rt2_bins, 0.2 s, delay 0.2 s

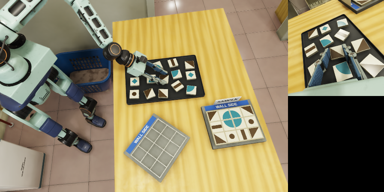R 589 317 32, 73 24 -64, 31 -95 0, 44. Base. Camera 794 -154 880, -26 36 -90, 90 43 -9

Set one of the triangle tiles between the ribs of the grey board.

0 128 127 135 128 128 129 189 128 128 128
